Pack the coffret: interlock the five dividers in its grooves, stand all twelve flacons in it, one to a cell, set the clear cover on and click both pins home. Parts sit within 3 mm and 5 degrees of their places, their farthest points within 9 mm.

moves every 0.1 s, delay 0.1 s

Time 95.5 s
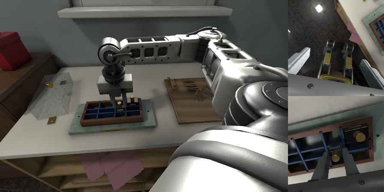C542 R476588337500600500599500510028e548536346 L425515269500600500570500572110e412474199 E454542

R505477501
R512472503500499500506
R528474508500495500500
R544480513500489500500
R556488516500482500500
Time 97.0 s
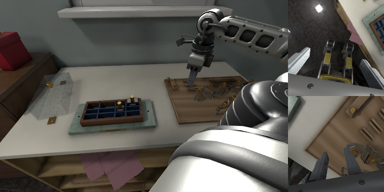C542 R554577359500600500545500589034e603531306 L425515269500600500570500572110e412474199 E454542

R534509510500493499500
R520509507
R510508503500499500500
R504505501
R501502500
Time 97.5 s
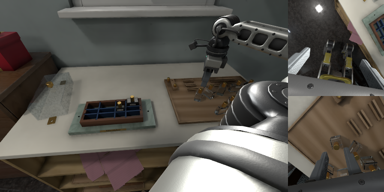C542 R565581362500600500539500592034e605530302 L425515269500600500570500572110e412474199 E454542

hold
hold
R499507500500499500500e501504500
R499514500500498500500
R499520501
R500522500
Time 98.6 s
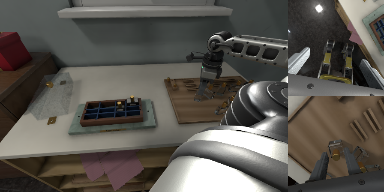C542 R564593362500600500537500593034e605531302 L425515269500600500570500572110e412474199 E454542

hold
R500500500500500500466
hold
hold
hold
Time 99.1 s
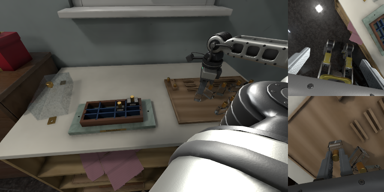C542 R564593362500600500537500593015e605531302 L425515269500600500570500572110e412474199 E454542

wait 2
R500494500
R498486500
R490477498
R480471496500501500500e497503507
R463471493500509500500e492504517
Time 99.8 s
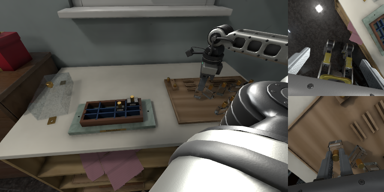C542 R558582361500600500539500592015e604531304 L425515269500600500570500572110e412474199 E454542

R449474490500517500500
R441480488500523500500
R438485488500525500500
R437488488500526500500
R437489487499527501500
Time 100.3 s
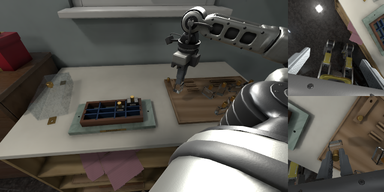C542 R530574355501600500571499571015e592531321 L425515269500600500570500572110e412474199 E454542

R437489487500527501500
R437489488500527501500
R437489488500527500500
R437490488500526500500e444494529
R442493488500525500500e446492522
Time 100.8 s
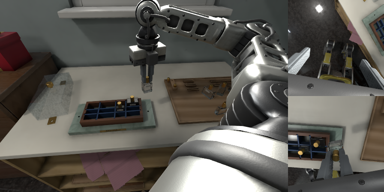C542 R493569348501600500597499525015e566530341 L425515269500600500570500572110e412474199 E454542

R448497490500522501500
R458503492500513501500
R468508494
R482511496
R492510498
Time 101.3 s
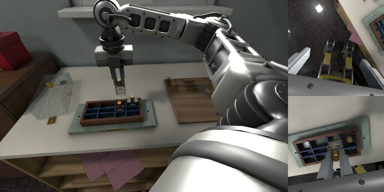C542 R476571345500600500600500510015e547529346 L425515269500600500570500572110e412474199 E454542

hold
R500501500
hold
hold
R500505500
R500510500
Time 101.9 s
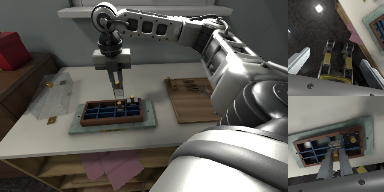C542 R475572345500600500600500510015e547529346 L425515269500600500570500572110e412474199 E454542

R500517500500499500500
R500521500500498500500
R500521500
R500518500
R500515500
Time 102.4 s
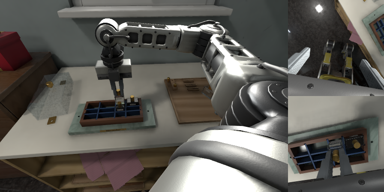C542 R475583345500600500599500512015e547533346 L425515269500600500570500572110e412474199 E454542

R500513500
R500512500
R500511500
R500510500
R500508500
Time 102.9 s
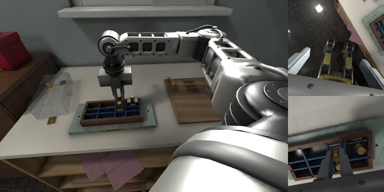C542 R475590344500600500599500512015e548535346 L425515269500600500570500572110e412474199 E454542

R500504501
hold
R500501500
hold
R500501500500500500513
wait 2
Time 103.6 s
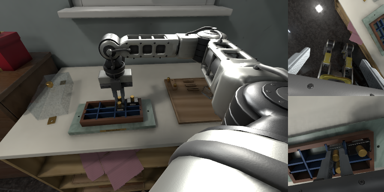C542 R475590345500600500599500512028e548536346 L425515269500600500570500572110e412474199 E454542

hold
R500499500
R500493500
R501486500
R505477500
R513472499500500500506
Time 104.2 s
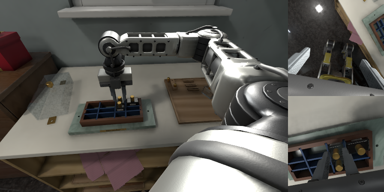C542 R476585345500600500599500512028e548534346 L425515269500600500570500572110e412474199 E454542

R530473499
R546480498500499500500
R559488498500498500500
R565495497
R567499497499498499500
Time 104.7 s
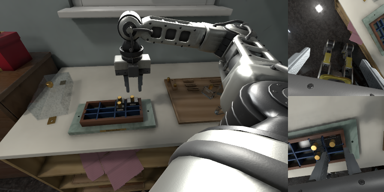C542 R498575344499600501599501513034e573531337 L425515269500600500570500572110e412474199 E454542

R567500497500497499500
R567501497500497499500
R568501497e551500444
R568501497500498500500e543503440
R567501497500497500500e536504438
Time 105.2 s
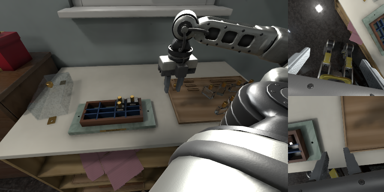C542 R537575342499600500598501518034e601531309 L425515269500600500570500572110e412474199 E454542

R567501497500497499500e526504439
R567502498500498499500e519504443
R563503497499498499500e512502451
R558504497499498499500e507503460
R547507498
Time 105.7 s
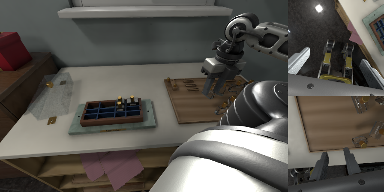C542 R568577340499600500598501522034e610533281 L425515269500600500570500572110e412474199 E454542

R536509499
R521509500
R510509500
R504505500
hold
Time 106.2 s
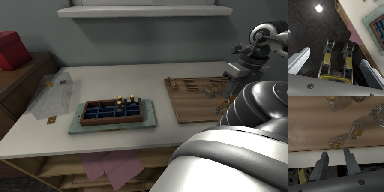C542 R582581340500600499597500522034e611533274 L425514269500600500570500572110e412474199 E454542

hold
hold
R499507500
R498514500
R499520500e500507498
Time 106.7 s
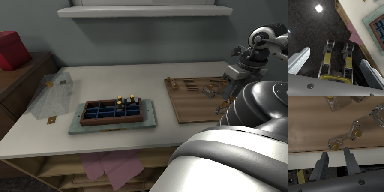C542 R581584340500600499597500522034e611533274 L425514269500600500570500572110e412474199 E454542

R499523501
R500520500
R500513500
R500507500
hold
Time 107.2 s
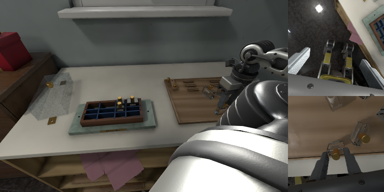C542 R581593340500600499597500522034e611536274 L425515269500600500570500572110e412474199 E454542

R500501500
R500500500501499500466
hold
R500500500500500500500
hold
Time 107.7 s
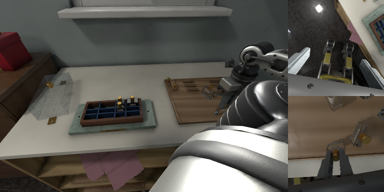C542 R581593340500600500597500523015e611536274 L425515269500600500570500572110e412474199 E454542

hold
hold
R500494500
R500486500
R500474500e500499501
R498466500
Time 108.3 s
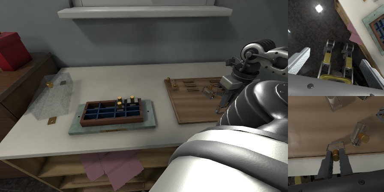C542 R581587340500600500597500523015e611535274 L425515269500600500570500572110e412474199 E454542

R490465500
R479469499
R462475498500501500500e498485521 Le500500501
R447481498e497483530
R438488497500502501500e492490542
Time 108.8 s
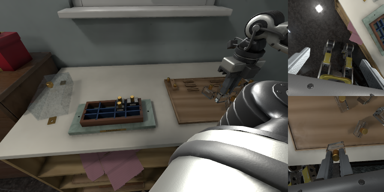C542 R569573339500600500598499522015e610529283 L425515269500600500570500572110e412474199 E454542

R435493497
R435495497500502501500
R435496497500502500500
R435496497500503500500
R435497497
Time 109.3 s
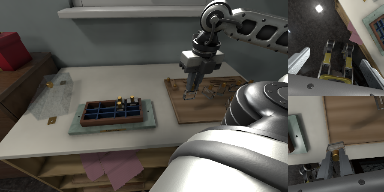C542 R532569338501600500598499518015e598528314 L425515269500600500570500572110e412474199 E454542

R435496497499502501500
R434496497499502501500
R434496497500503501500e436506545 Le500500501
R434496497e434503537
R435495498501502500500e433501529
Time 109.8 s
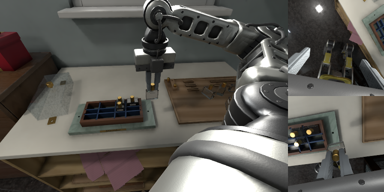C542 R500567336500600500599500514015e566532341 L425515269500600500570500572110e412474199 E454542

R435497497500502500500e432500521
R435497497500502501500e435494512 Le500500499
R435498496500502501500e438486505
R440500497e445486500
R446503498501501501500e451491496
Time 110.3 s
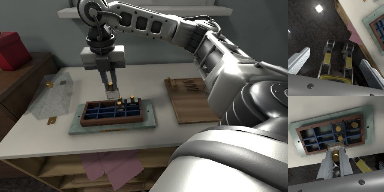C542 R466566335501600499599499511015e532528346 L425515269500600500570500572110e412474199 E454542

R458508499
R469512500
R482513501
R492510501
R498505500
